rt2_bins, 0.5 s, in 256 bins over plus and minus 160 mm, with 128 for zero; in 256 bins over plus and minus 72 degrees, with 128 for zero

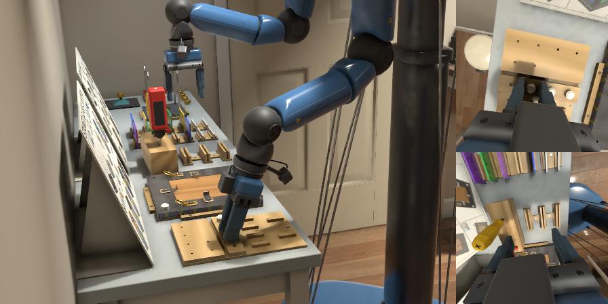R 478 -158 185, 0 0 -100, -99 -16 0, 76. L 425 384 31, 34 4 -94, 13 -99 0, 31. Base. Camera 525 1508 585, -9 -94 -33, -99 11 -5

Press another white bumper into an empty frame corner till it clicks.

0 128 128 128 128 128 128 48 128 128 134 128 128 128 255 128 128 128
